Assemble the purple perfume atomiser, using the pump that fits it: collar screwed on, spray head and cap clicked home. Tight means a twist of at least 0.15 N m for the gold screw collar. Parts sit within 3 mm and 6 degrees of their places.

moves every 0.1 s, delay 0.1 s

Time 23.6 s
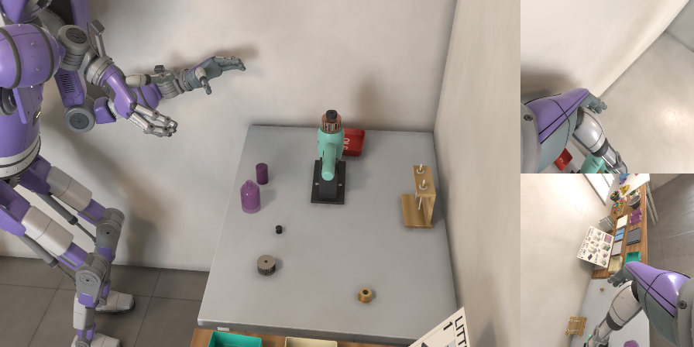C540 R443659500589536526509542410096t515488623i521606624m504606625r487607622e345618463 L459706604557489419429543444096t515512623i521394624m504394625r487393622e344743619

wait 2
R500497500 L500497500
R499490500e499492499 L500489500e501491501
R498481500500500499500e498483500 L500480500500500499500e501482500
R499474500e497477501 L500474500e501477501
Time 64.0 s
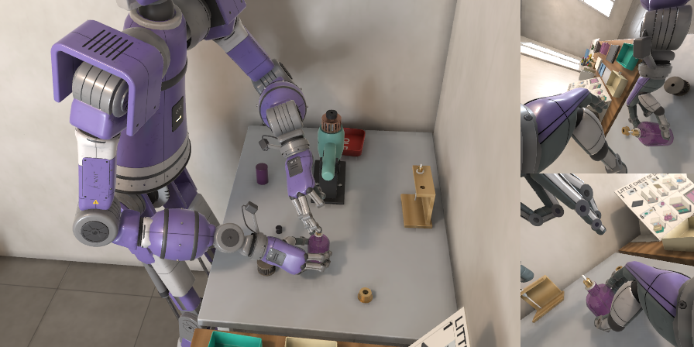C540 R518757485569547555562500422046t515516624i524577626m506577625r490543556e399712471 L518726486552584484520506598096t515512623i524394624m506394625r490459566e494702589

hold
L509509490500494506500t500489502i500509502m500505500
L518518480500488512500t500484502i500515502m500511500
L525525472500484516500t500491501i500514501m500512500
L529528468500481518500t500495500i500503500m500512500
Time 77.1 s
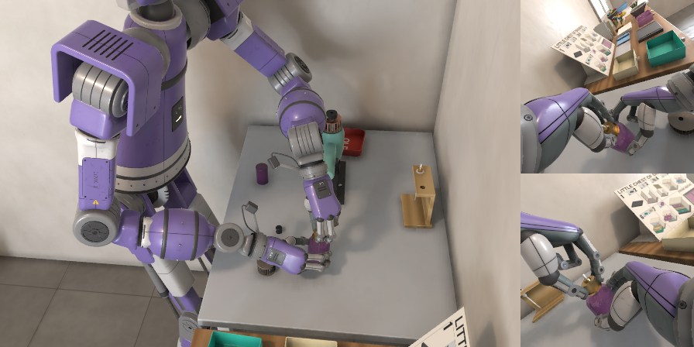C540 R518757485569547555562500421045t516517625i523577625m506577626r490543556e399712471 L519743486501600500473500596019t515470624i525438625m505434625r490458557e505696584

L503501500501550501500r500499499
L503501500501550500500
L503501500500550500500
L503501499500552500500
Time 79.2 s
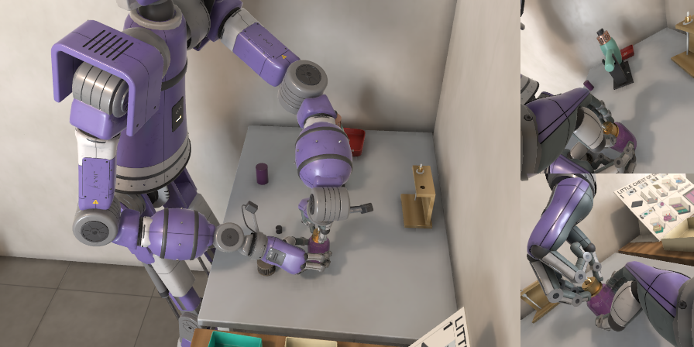C540 R518757485570547554562500421045t514517624i523577626m506577626r490543556e399712471 L520743486501600501525501403020t514470624i524437625m505434626r490457556e511669526

L500501499499496500500t500501500i500499500m500498500
L500501499499485500500t500502500i500498500m500497500
L500500500500471500500t500503500i500498500m500497500
L500501500500458500500t500505500i499494500m500495500r500501504e504503508
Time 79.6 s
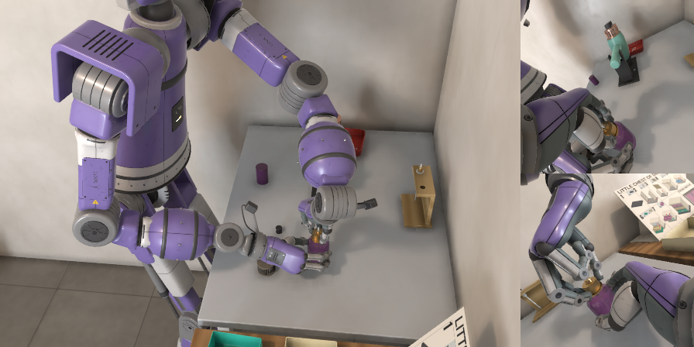C540 R518757485569547555562500421045t514517624i523577626m506577626r490543556e399712471 L520743486501600500536500407024t514472624i525434626m505431626r490457556e511670527

Rt503529493i499483497m499485496 L500501500499448500500i499494500r500501505
L501500500499444500500t501503500i499495500m501500500r500501505
L501500501500444500500r500501505e517511542
L501500501500443500500i500501500r500501505
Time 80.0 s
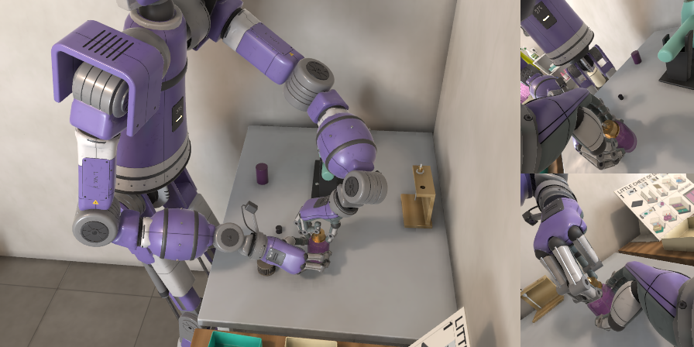C540 R518757486569547555562500421045t515517624i524577626m505577626r490543556e399712471 L520744486501600500594499466034t515477624i524428626m506428626r490459561e515673535

L500500501499443500500i500502500
L500500501499444500500e508515560
L500500501499444500500
L500500501499444500500r500500501
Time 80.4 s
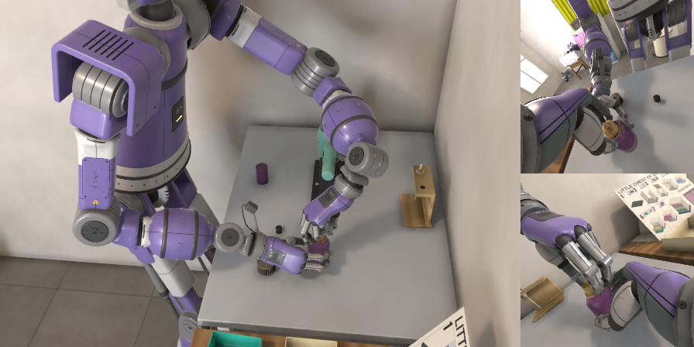C540 R518757486569547555562500421045t515517624i524577626m505577626r490543556e399712471 L520743486501600501587498549033t515477624i524429626m506429626r490459565e520679558

L499500501498445500500
Rt502528493i499485497m500486497 L499500500498448500500
L499500500499451500500e484516529
L499500500499452500500
